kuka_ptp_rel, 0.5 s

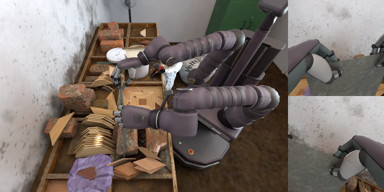R joints 88 -42 68 103 17 21 22, 593 -323 385, 52 -2 -85, 68 -59 43, 2, tips 15 30 140, 21 46 139, 4 48 140, -13 45 137, -27 50 121. L joints -30 41 6 50 27 42 -15, 672 -203 397, -4 -70 -72, -74 50 -45, 0, tips 16 -35 139, 22 -46 141, 4 -45 139, -12 -44 134, -27 -44 120. Torso joints 354. Camera 845 85 892, -44 -45 -78, -71 71 0

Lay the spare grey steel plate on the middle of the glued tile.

R: PTP_REL {A1 -1.09, A2 -1.45, A3 -2.39, A4 -2.66, A5 -0.32, A6 4.66, A7 -0.97}
R: GRIP(0.0)
R: SET_thumb({thumb_x 4.1, thumb_y 25.2, thumb_z -13.3})
R: SET_index({index_x -1.7, index_y -13.6, index_z -7.2})
R: SET_middle({middle_x 0.6, middle_y -7.9, middle_z -3.1})
R: SET_ring({ring_x 1.6, ring_y -6.2, ring_z -3.3})
R: SET_little({little_x -0.3, little_y -1.0, little_z -0.3})
L: PTP_REL {A1 -0.58, A2 -2.20, A3 -0.44, A4 1.30, A5 0.46, A6 0.15, A7 2.42}
L: SET_thumb({thumb_x -1.1, thumb_y 1.5, thumb_z 0.5})
L: SET_index({index_x 0.1, index_y 1.1, index_z -1.0})
L: SET_middle({middle_x -0.3, middle_y -0.3, middle_z 1.3})
L: SET_ring({ring_x -0.1, ring_y -1.2, ring_z 0.6})
